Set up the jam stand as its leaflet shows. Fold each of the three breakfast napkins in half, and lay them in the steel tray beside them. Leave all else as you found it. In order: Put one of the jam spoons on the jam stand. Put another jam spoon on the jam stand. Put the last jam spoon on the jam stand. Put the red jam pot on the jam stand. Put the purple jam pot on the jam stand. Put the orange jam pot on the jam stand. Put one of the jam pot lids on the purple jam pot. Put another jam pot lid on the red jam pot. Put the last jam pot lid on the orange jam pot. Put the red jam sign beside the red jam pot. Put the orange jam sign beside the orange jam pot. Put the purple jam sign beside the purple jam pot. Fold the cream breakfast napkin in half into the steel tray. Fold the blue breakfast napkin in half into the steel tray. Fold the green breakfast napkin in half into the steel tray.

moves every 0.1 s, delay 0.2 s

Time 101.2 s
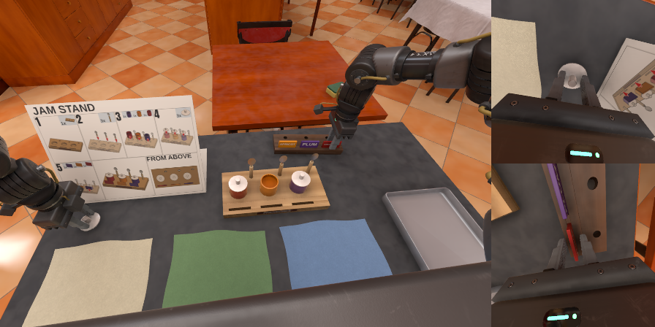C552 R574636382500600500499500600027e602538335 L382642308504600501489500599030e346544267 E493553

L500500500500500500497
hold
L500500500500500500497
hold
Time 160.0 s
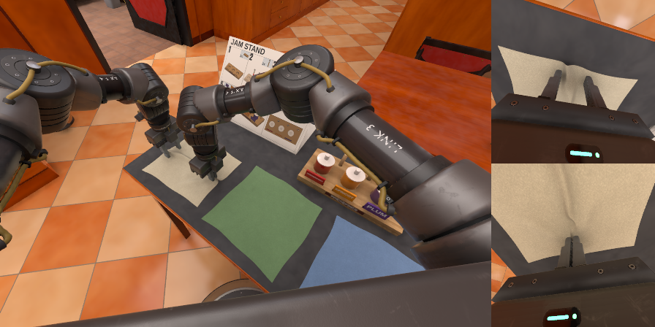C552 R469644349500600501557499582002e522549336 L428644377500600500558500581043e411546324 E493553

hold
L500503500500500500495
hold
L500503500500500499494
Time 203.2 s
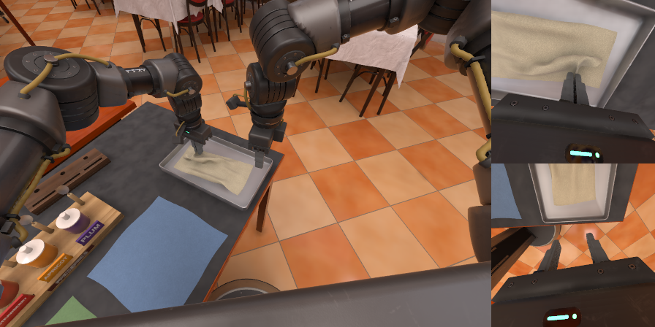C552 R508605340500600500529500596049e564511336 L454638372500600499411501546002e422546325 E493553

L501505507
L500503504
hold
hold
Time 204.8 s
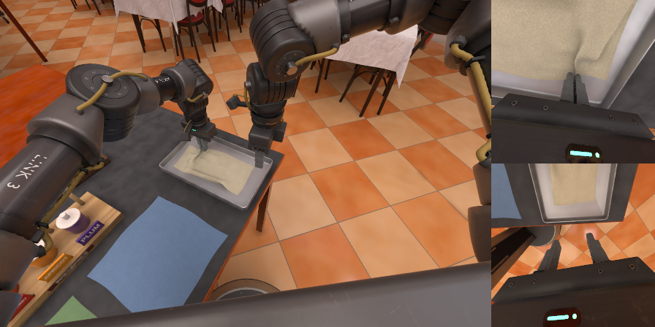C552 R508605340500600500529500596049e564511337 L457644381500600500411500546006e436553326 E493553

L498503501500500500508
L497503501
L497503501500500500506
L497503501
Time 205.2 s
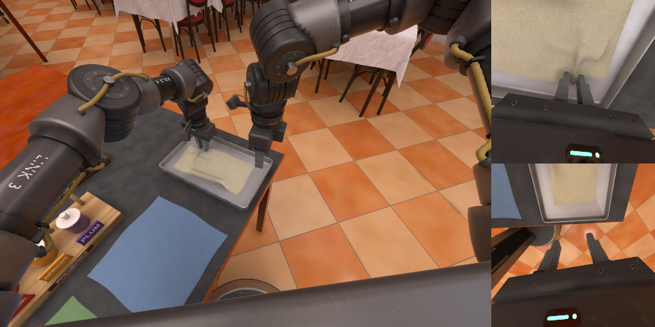C552 R508605340500600500529500596049e564512337 L456644381500600500411500546015e436553326 E493553

L497503501500500500505
L497503502
L497503501500501500505
L497503501
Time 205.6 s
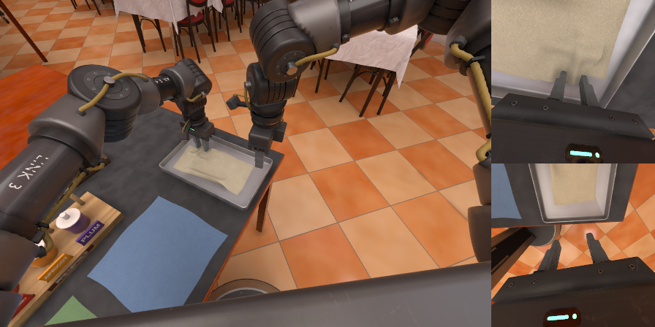C552 R508605340500600500529500596049e564511337 L455644382500600500411500546026e436553326 E493553

L497503501500500500505
L497503502
L497503502500500500506
L497503501
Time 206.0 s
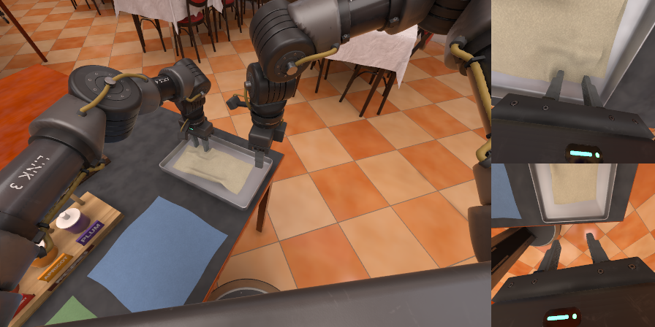C552 R508605340500600500529500596049e564511337 L454644382500600500411500546035e436553326 E493553

L497503501500500500505
L496503502
L497503501
L497503501
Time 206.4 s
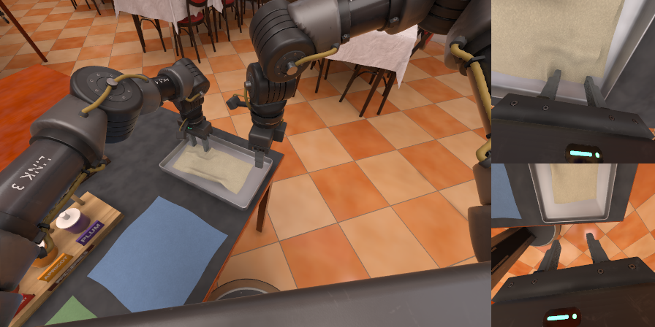C552 R508605340500600500529500596049e564511337 L453644383500600500411500546046e436554326 E493553

L497503502
hold
hold
L499503500
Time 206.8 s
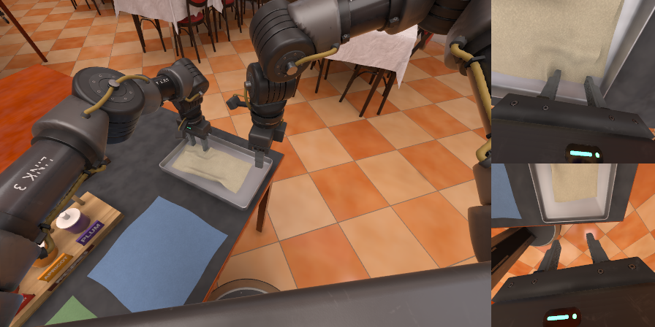C552 R508605340500600500529500596049e564511337 L452644384500600500411500546046e437554326 E493553

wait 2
L497503500
L496503500
L495503500
L495503500
L495502500
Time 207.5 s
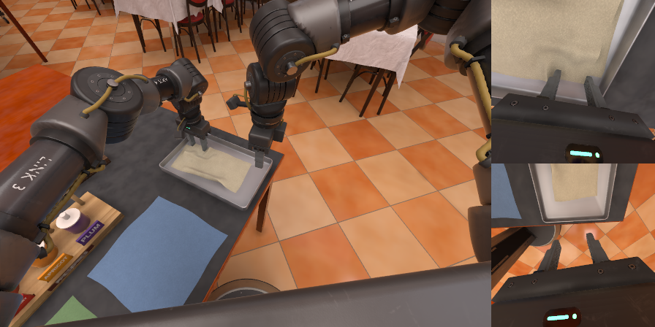C552 R508605340500600500529500596049e564511337 L451644383500600500411500546045e436554326 E493553

L496502500
L496503500
L496502500
hold
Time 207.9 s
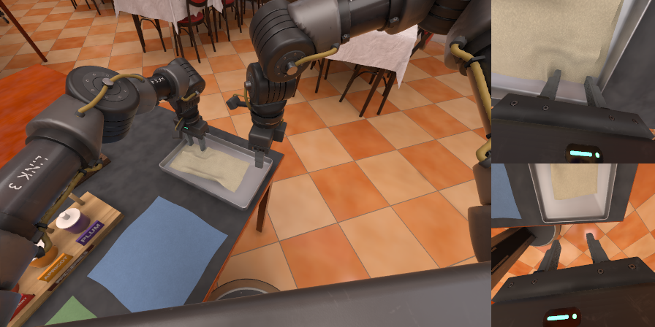C552 R508605340500600500529500596049e564511337 L450643383500600500411500546046e435554326 E493553

hold
hold
R501501499500498500500 L499497500
R502502497500497500500 L499490500
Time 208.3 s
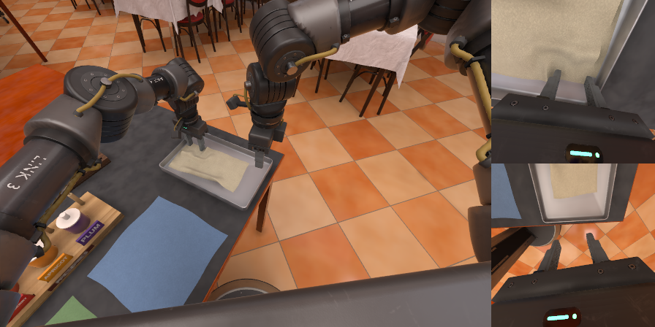C552 R508605340500600500529500596049e564511337 L449643383500600500411500546046e434554326 E493553

R503503496500496500500 L500481499
R503503494500495500500 L501475497
R504504493500494500500 L503473491500502500500
R505504492500493500500 L506476483500504500500
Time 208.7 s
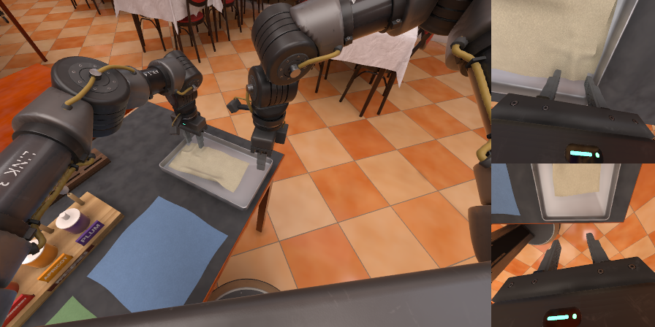C552 R509606338500600500524500597049e565512336 L449638383500600500411500546046e432550326 E493553

R506505491500492500500 L508482472500507500500
R506505491500491500500 L510489463500510500500
R506506491500491500500 L512492459499511500500
R506506490500491500500 L512493458499510500500
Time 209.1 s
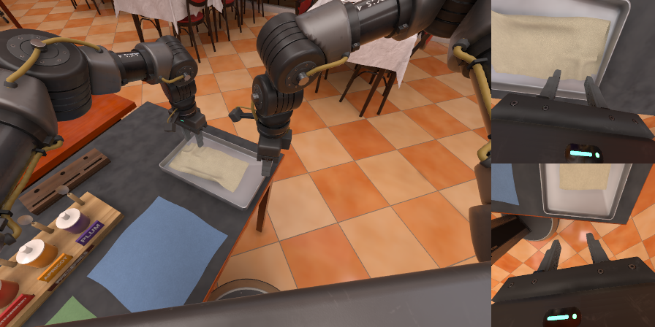C552 R511608335500600500513500599049e567513337 L452629374500600501415499553046e422540325 E493553

R507506490500491500500 L512493458499510500500e486484495
R507506490500491500500 L513494458499511499500e490482495
R507506490500491500500 L513494457499511499500e492487496
R506506491500491500500 L512494457499510500500e495491497
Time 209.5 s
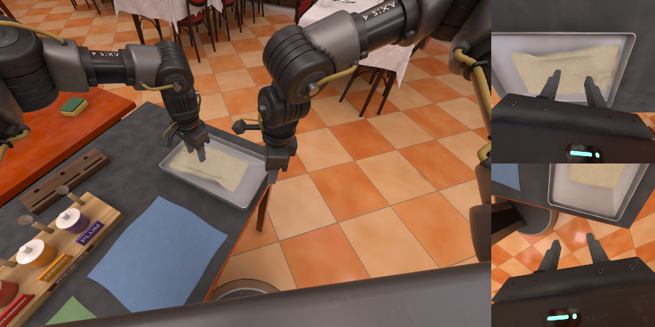C552 R514610331500600500499500600049e569514337 L458626356499600500425499566046e412534322 E493553

R506506491500491500500 L512495458499510500500
R506506490500491500500 L512495458499511500500
R506505491500491500500 L512494458499511500500
R506505492500492500500 L512494458499511500500
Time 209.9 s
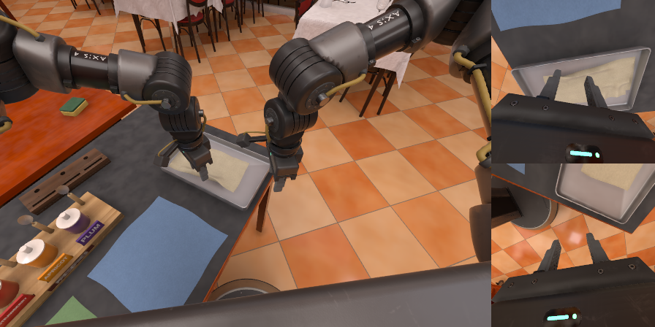C552 R517613327500600500485500599049e570515338 L463623337500600500437500578046e410529321 E493553

R505505492500493500500e500500500 L512494459499510500500
R504504493500494500500 L512494460499510500503
R504503494500494500500 L511495464499509500500
R504503494500495500500 L510496468499508500500
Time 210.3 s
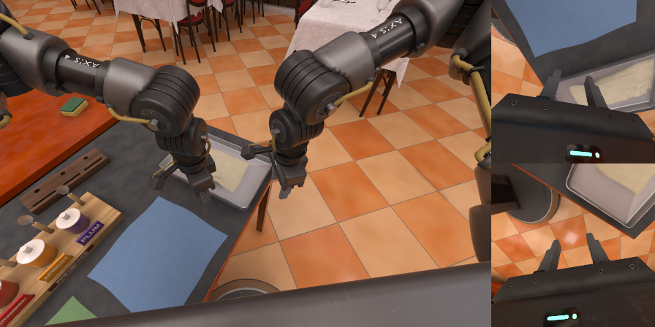C552 R519615323500600500473500596049e571516338 L469620319500600500450500587046e412527321 E493553

R503503496500496500500 L508496473499507500500e516492500
R503503496500496500500 L507497477499506500500
R502502497500497500500 L505498483500504500500
R501501498500498499500 L503498488500503500500
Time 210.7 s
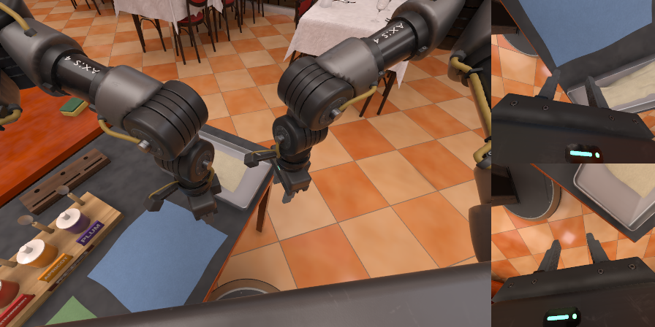C552 R521617321500600500466500594049e571517338 L473618306500600500461500592049e419524322 E493553

R501501499 L501499493
hold
hold
hold
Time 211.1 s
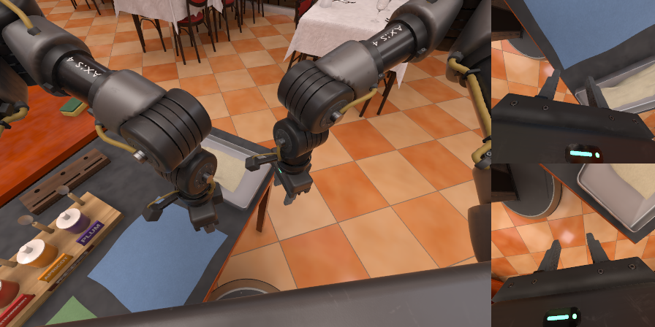C552 R521617320500600500464500593049e571518339 L474618301500600500464500593049e423523322 E493553

B500500503
B500500511
L500500500 B500500523
L499500500 B500500535
R498499500 B500500546
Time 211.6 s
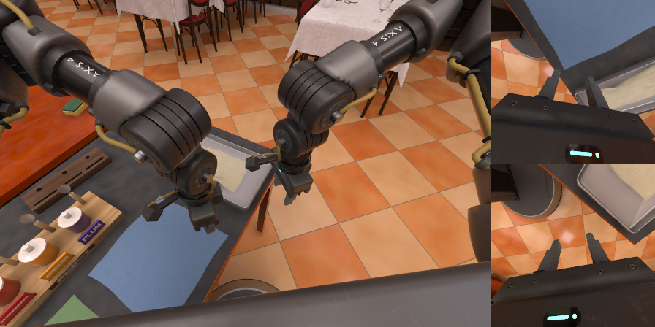C552 R521617320500600500464500593049e570518339 L474618301500600500464500593049e423523322 E493553

B500500555
R499500499500499500500 B500500563
R499500499 B500500570
L499500499 B500500574
